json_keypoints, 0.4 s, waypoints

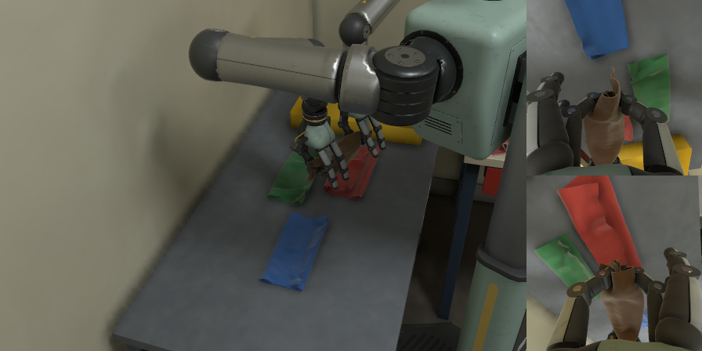R 395 -63 135, 0 0 -100, -100 -5 0, 1, tips 0 -4 144, 23 77 145, 0 15 146, -23 87 142. L 386 104 136, 1 0 -100, 100 5 1, 0, tips 0 7 142, 23 -78 145, 0 -10 143, -23 -78 145. Base. Camera -377 951 998, 60 -52 -61, -70 -71 -7
{"right": {"points": [394.6, -63.7, 254.9, 405.5, -62.7, 134.9, 384.7, -63.7, 134.8], "thumb": [0.0, -3.7, 144.5], "index": [23.0, 77.5, 145.5], "middle": [0.0, 14.8, 145.9], "ring": [-23.0, 86.6, 141.6]}, "left": {"points": [385.0, 104.2, 255.6, 396.0, 104.9, 135.7, 376.1, 103.9, 135.5], "thumb": [0.0, 7.0, 142.2], "index": [23.0, -77.8, 145.0], "middle": [0.0, -9.9, 142.8], "ring": [-23.0, -77.6, 145.0]}, "base": [0.0, 0.0, 0.000]}

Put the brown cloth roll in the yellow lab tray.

{"right": {"points": [395.0, -64.2, 255.2, 405.4, -63.0, 135.3, 385.5, -64.0, 135.2], "thumb": [0.0, 25.1, 124.0], "index": [23.0, 77.4, 145.6], "middle": [0.0, -28.4, 116.6], "ring": [-23.0, 88.6, 140.0]}, "left": {"points": [385.4, 103.7, 256.0, 396.3, 104.4, 136.1, 376.4, 103.4, 136.0], "thumb": [0.0, -16.3, 127.8], "index": [23.0, -77.9, 144.9], "middle": [0.0, 23.4, 121.7], "ring": [-23.0, -78.1, 145.1]}, "base": [15.5, -9.0, -0.047]}
